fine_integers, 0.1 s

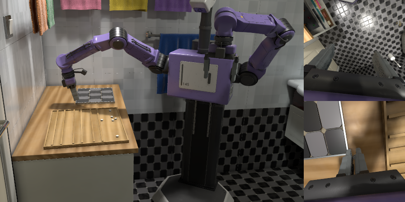R 304 -646 52, -14 20 -97, 81 59 0, 11. L 485 172 317, 0 0 -100, 0 100 0, 94. Base. Camera 1621 366 597, -87 -36 -33, -39 92 3
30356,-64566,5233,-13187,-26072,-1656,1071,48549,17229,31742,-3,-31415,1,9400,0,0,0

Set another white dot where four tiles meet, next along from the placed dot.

22948,-66076,5221,-13164,-26025,-1602,673,48558,17236,31749,-3,-31426,0,9400,-15,0,-4
